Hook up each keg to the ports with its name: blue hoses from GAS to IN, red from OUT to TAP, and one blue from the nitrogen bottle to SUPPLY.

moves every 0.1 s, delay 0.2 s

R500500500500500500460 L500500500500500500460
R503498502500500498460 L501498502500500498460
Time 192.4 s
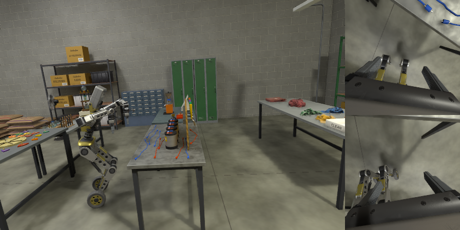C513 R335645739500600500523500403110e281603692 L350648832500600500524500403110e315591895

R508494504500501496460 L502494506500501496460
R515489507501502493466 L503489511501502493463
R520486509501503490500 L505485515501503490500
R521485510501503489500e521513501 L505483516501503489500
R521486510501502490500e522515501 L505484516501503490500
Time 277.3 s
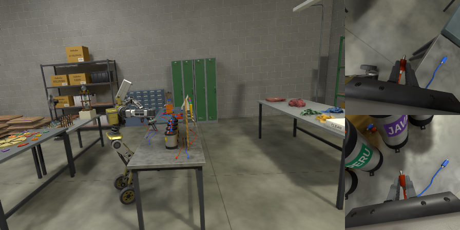C513 R436669808542586472446500416015e434607756 L377669921481587546593500537015e343592944

hold
R501494502501499500500 L502498494498499499500
R501488504502498499500 L504496488496499497500
R502483506503497499500 L506495482493499495500
R503478507504497499500 L509493477491498494500
R503472509505496498500 L513491472489497493500
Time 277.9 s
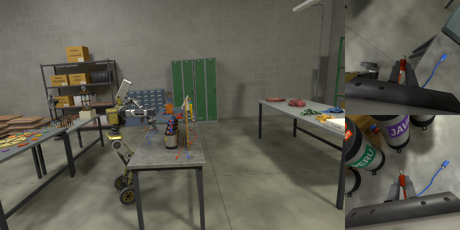C513 R436665810543587475447502415015e434606755 L378668917483589543592499538015e343592944

R504467511505495498500 L517490468487497492500
R505463513506495498500 L521489466485496491500
R505459514507494498500 L525488465484496490500
R505457515507494498500 L528488466484497490500e505499497
R506457515508494497500 L530488468484497490500e506501497
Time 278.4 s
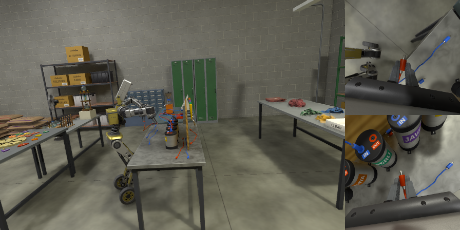C513 R439645817548587490457514411015e432598753 L389661899498599517589494546015e345592943

R508457516508493497500 L532488471484496490500e506503497
R511458516507493498500 L533489473485496490500
R516461517507494498500 L536489474485496490500
R522464518508494497500 L537489476484496490500
R528469517508493497500e498494499 L538489478484496489500
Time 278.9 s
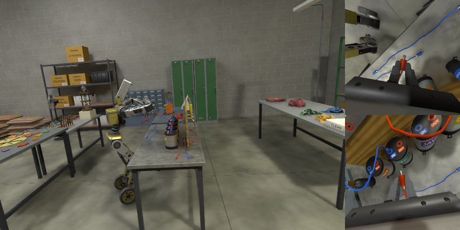C513 R443624825551586507468527409015e430591751 L406655884515598491584492553015e348593942

R534474517508493497500e499497500 L539489479484496489500
R539482516508494497500e501502502 L539490480485496490500
R542489516507494497500e502504502 L539491481485496490500
R543495515507494497500 L540492482484496490500
R543499514508493497500 L540493482484497490500
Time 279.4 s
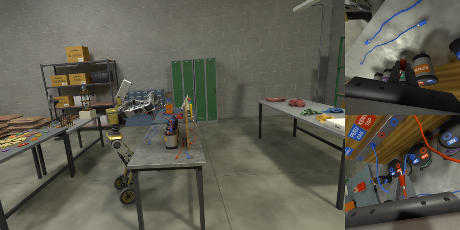C513 R461610834553581526480541411015e430589752 L427650873535587465578493562015e353599940

R544502513508493497500 L541495484485496489500
R544503512508494497500 L541496485485496489500
R544504512506495497500 L543499486485496490500
R544505511505496498500 L545502487485496490500
R541511510 L549505488489497492500
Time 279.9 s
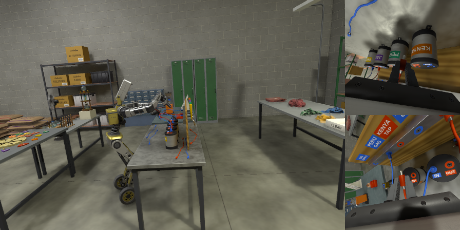C513 R485609842552574543493554416015e432594755 L450646864554565446573497568015e360610935

R537519509501499499500 L551506489493498495500
R528525506 L549502489
R519528503 L544497489
R511527502 L536492489
R506524501 L529490490
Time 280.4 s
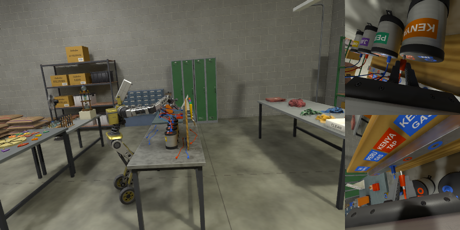C513 R505620847552571547497557418015e436600765 L480648858562550439570500571015e377621912

R503518500 L521491493
R501512499 L513492495
R500506500 L506495497
L502498499
hold
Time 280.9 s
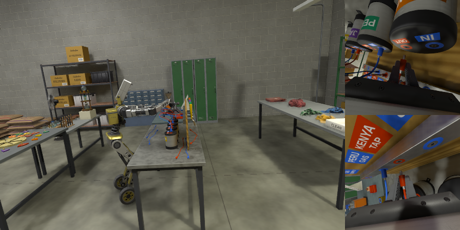C513 R507628847552571547497557418015e436603765 L490644854562551440570500572015e384617896

hold
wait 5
R504496497 L496504503499500500500
R507493495 L493508506
R508494496 L494509505
R508497497 L497508502
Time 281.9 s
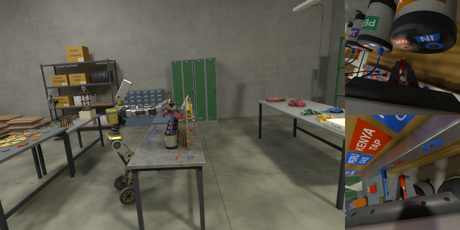C513 R509627846552571547497557418015e436603765 L489645855562550440570500572015e384617897

R508498498 L499507501
R507499499 L500506501
R506500499 L500506500
R505500499 L500506499
R506500499 L500507500
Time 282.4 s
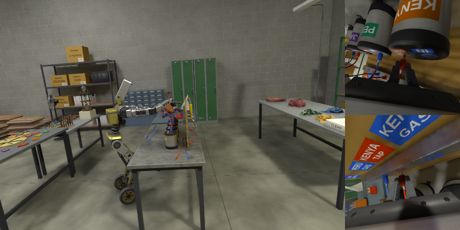C513 R513626845552571547497557418015e436602767 L488649856562550439570500572015e382620900

R507500499 L499509500501500501500
R509500498500501499500 L500513501502500502500
R511501497500502498500 L500515501502501503500
R510501498 L500513501
L500513501
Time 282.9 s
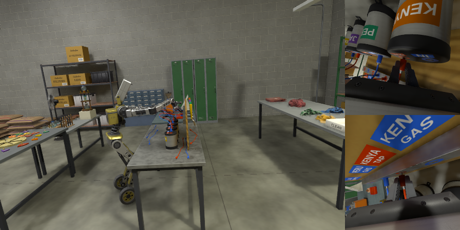C513 R515626845551572547497557418015e437602769 L487651856562550439570500571015e382621899

L500513501502500503500
hold
R503503500500500500500 L502502500500500500500
hold
hold
hold
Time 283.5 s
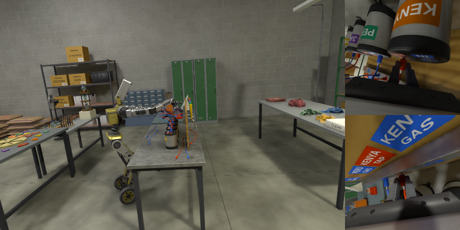C513 R515626845551572547497557418015e437602769 L487651856562549439570500571015e382622899

R501501500500500500500 L501501500500500500500
hold
hold
hold
hold
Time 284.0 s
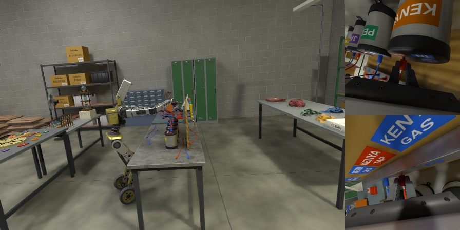C513 R515626845551572547497557418015e437602769 L487651856562549439570500571015e382622899

L500500500
hold
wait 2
R500501500500500500510 L500500500500500500510
R500501500500500500508 L500500500500500500508
hold
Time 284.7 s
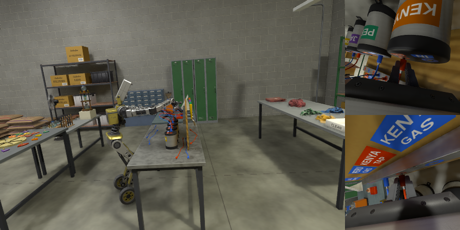C513 R515626845551572548497557418015e437602769 L487651856562549439570500571015e382622900

hold
L501501500500500501500
R498501500500501499500 L501501500501500502500
R494502500 L501496498502500501500
R488502502 L501488498501500500500
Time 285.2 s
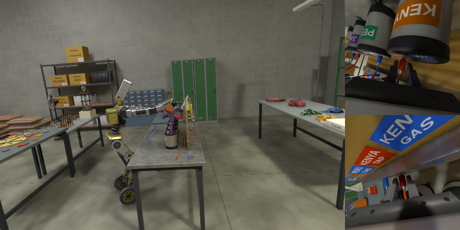C513 R514626845552571547497557418023e437603769 L488651856561550439570501571023e382621898

R485501503 L501484497
R486501503 L501485498499500499500
R491501501 L501491498
R497501501500499501500 L500496500
L500499500
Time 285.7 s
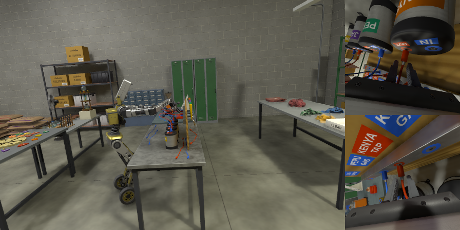C513 R508627846552571547496557418023e436603764 L488644855562550439570500571023e383618899

R500500500
hold
hold
R500500500500500500486 L500500500500500500486
hold
hold
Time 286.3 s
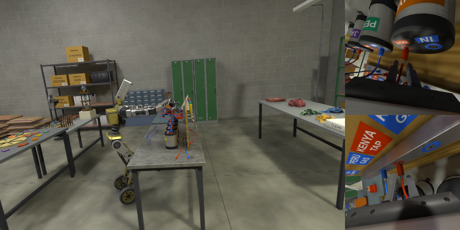C513 R508627846551571548497557418023e436603764 L488644855562550439570500571023e383618899

hold
R502500500 L500503501
R506500499500501499500 L500508501501500501500
R509501498500501498500 L500512501501499502500
R511501496500501498500 L499515501502500503500
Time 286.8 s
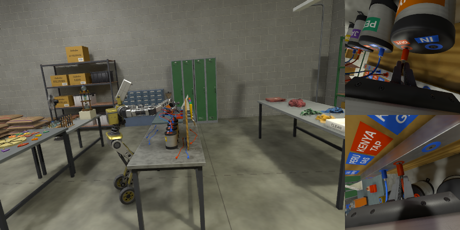C513 R508627846552571547497557418008e436603765 L488645855562550439570500571008e383618898

R514502495500502498500 L500519501503500503500
R516503495500503498500 L501522501503500504500
R517505494 L501525501503500505500
R519505494500503497500 L501528501
R521506493 L501528502504500505500
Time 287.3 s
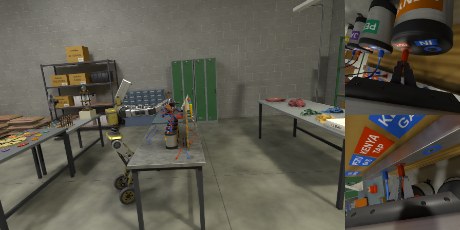C513 R509626846553570547497557418008e436603766 L488646855562551440570499572008e383618897

R523506493 L501530502504500506500
R524506492500504497500 L501532502
R525507492
R521507494499503498500 L501527502503501506500
R515507497499501500500 L502517501501501504500
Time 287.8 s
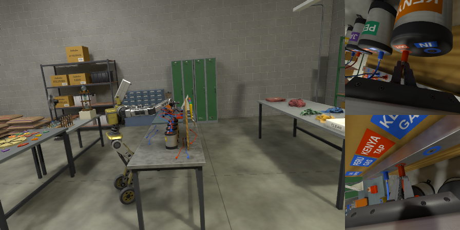C513 R509625845553570548497558418008e436603766 L487646855562552441570498572008e383618896

R510507499500500500500 L502510500499500502500
R507506499500501500500 L502505499499500501500
R506505499500501500503 L502503499500500501497
R506502499500501499503
R506502499500501498495
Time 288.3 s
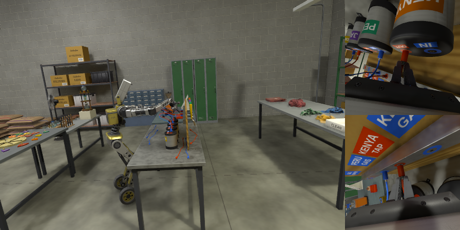C513 R509626846551572548497557418009e436603766 L488646855562550439570500571007e383619899

R506502498
R505501498500501499500 L501502500500500501500
R503501499 L501499499499500500507
R502501499500501500500 L501498499
hold
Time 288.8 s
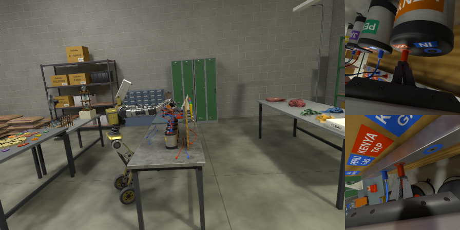C513 R509627846551571548497557418005e436603765 L488646855562550439570500571006e383619899

hold
R503501499 L500500499500500500500
R504501498 L500501499
hold
hold
R506501497500501498500
